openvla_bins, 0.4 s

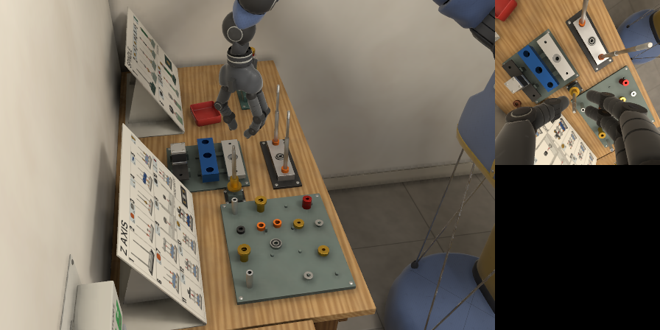R -15 -102 1314, 2 79 62, 89 27 -38, 28, tips 0 -26 177, 15 25 178, -15 24 178. Base. Camera 976, 0 -77 -64

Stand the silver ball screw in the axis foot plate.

113 187 155 133 128 128 47 128 128 128 128 128 128 128 128 128 128 128 128
